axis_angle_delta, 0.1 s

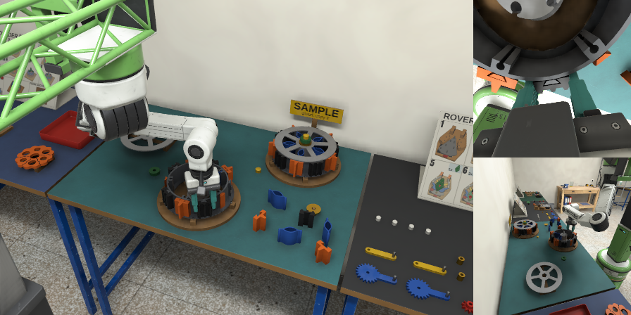R 546 -77 84, 0 -1 -100, 61 -79 1, 45. Base. Camera -287 -543 984, 73 32 -60, 40 -92 0

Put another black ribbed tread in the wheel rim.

position: 0.0 0.0 0.0; gripper: 6.0
base: 0.0 0.0 0.0
